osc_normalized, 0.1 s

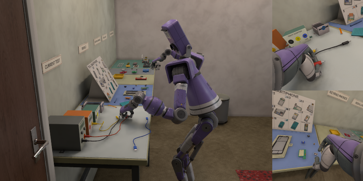R 431 -389 1101, 5 29 -95, 98 -18 0, 12, tips 17 28 107, 17 66 108, 6 43 74, -10 40 66. L 378 413 933, 5 -29 -96, -98 -18 0, 1, tips 17 -34 106, 18 -57 108, 7 -44 65, -10 -41 57. Base. Camera -331 1984 1667, 36 -89 -29, -93 -37 -2

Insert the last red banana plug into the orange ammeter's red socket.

[0.000, 0.000, 0.000, 0.000, 0.000, 0.000, 0.76, 0.000, 0.000, 0.000, 0.000, 0.000, 0.000, 0.000, 0.000, 0.000, 0.000, 0.000, 0.000, 0.008, 0.051, 0.051, -0.012, 0.000, 0.084, 1.00, 0.000, 0.012, 0.013, -0.006, -0.013, 0.013, 0.000, -0.006, 0.002, 0.000, 0.000, 0.000, 0.000, 0.000, 0.000]
